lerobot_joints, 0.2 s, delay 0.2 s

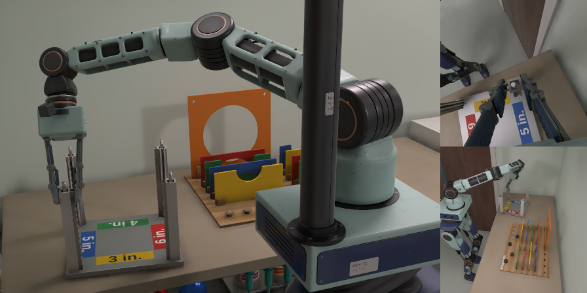R joints -20 74 63 54 -34 86 -107, 383 478 197, -45 8 -89, 17 99 0, 29. Torso joints 438. Base. Camera -798 524 696, 90 -30 -33, -32 -95 -2
{"j1.pos": -20.0, "j2.pos": 73.8, "j3.pos": 62.6, "j4.pos": 54.3, "j5.pos": -33.8, "j6.pos": 85.7, "j7.pos": -106.7, "grip.pos": 21, "t1.pos": 437.9, "forward.pos": 0.0, "left.pos": 0.0, "turn_left.pos": 0.0}

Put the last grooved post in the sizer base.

{"j1.pos": -20.0, "j2.pos": 73.8, "j3.pos": 62.6, "j4.pos": 54.2, "j5.pos": -33.8, "j6.pos": 85.8, "j7.pos": -106.7, "grip.pos": 30, "t1.pos": 438.0, "forward.pos": 0.0, "left.pos": -0.1, "turn_left.pos": 0.0}
